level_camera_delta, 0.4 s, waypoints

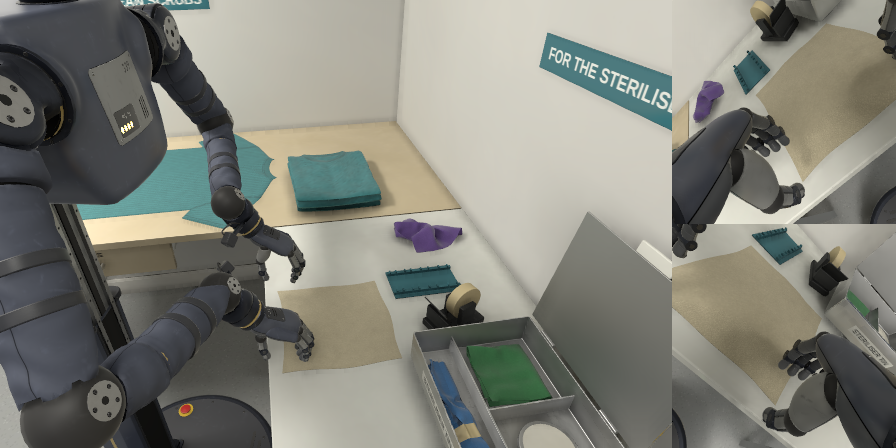R -116 717 608, -3 100 -1, 95 3 32, 50, tips 15 14 125, 21 79 126, 4 79 126, -12 80 122, -27 82 109. L -143 698 816, -3 100 0, -100 -3 -1, 49, tips 15 -15 124, 21 -79 125, 4 -79 125, -13 -79 122, -28 -81 110. Base. Camera 1611, -1 56 83, 100 1 0

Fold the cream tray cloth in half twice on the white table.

R500514500500500500501t500500500i500500500m500499500r500500500l500500500 L499532501500501501501t500500500i500500500m500500500r500500500l500500500 B500500500
